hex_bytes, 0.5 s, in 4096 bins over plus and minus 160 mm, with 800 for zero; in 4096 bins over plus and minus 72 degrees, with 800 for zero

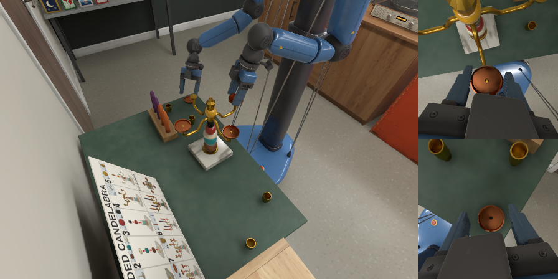R -103 723 909, -16 88 -44, -94 0 33, 68. L 93 522 637, -26 97 -5, -19 0 98, 53. Base. Camera 1519, 0 77 64, 100 0 0

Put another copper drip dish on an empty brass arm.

7F180081D8008008004707F3802836800800800896800800800
